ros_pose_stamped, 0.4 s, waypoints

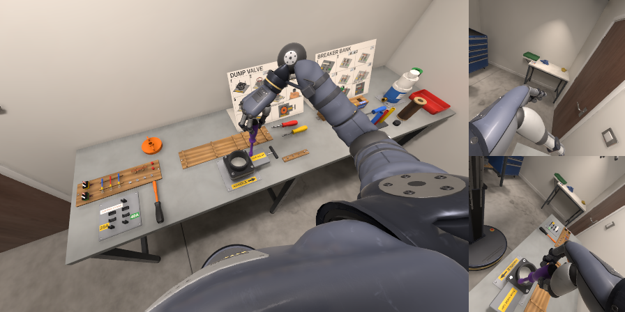R 462 -242 1163, 1 -1 -100, -12 99 -1, 20, tips 15 28 124, 25 61 125, 5 66 125, -11 43 56, -22 42 51. L 399 404 1463, 74 40 -54, 48 -88 0, 96, tips 15 12 123, 21 -106 124, 4 -106 125, -13 -107 122, -28 -104 102. Base. Head -22 57. Camera 115 -27 1613, 50 -21 -84, -38 -93 0
right_pose: {position: {x: 0.4615, y: -0.2421, z: 1.1633}, orientation: {x: -0.060, y: 0.998, z: -0.007, w: 0.003}}
right_gripper: {position: 0.0202}
right_thumb: {thumb_x: 0.0149, thumb_y: 0.0282, thumb_z: 0.1240}
right_index: {index_x: 0.0247, index_y: 0.0609, index_z: 0.1253}
right_middle: {middle_x: 0.0052, middle_y: 0.0658, middle_z: 0.1251}
right_ring: {ring_x: -0.0105, ring_y: 0.0433, ring_z: 0.0557}
right_little: {little_x: -0.0220, little_y: 0.0416, little_z: 0.0507}
left_pose: {position: {x: 0.3988, y: 0.4038, z: 1.4629}, orientation: {x: -0.850, y: -0.217, z: -0.464, w: 0.119}}
left_gripper: {position: 0.0960}
left_thumb: {thumb_x: 0.0151, thumb_y: 0.0120, thumb_z: 0.1231}
left_index: {index_x: 0.0211, index_y: -0.1057, index_z: 0.1242}
left_middle: {middle_x: 0.0040, middle_y: -0.1062, middle_z: 0.1253}
left_ring: {ring_x: -0.0125, ring_y: -0.1069, ring_z: 0.1215}
left_little: {little_x: -0.0281, little_y: -0.1044, little_z: 0.1022}
base: {forward: 0.0000, left: 0.0000, turn_left: 0.000}
head: {pan: -0.390, tilt: 1.000}

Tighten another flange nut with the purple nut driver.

right_pose: {position: {x: 0.4308, y: -0.2414, z: 1.1380}, orientation: {x: -0.140, y: 0.990, z: -0.004, w: -0.001}}
right_gripper: {position: 0.0052}
right_thumb: {thumb_x: 0.0170, thumb_y: 0.0510, thumb_z: 0.1161}
right_index: {index_x: 0.0222, index_y: 0.0507, index_z: 0.1220}
right_middle: {middle_x: 0.0052, middle_y: 0.0528, middle_z: 0.1200}
right_ring: {ring_x: -0.0107, ring_y: 0.0436, ring_z: 0.0555}
right_little: {little_x: -0.0214, little_y: 0.0411, little_z: 0.0516}
left_pose: {position: {x: 0.3981, y: 0.4038, z: 1.4631}, orientation: {x: -0.850, y: -0.217, z: -0.465, w: 0.119}}
head: {pan: -0.388, tilt: 0.998}
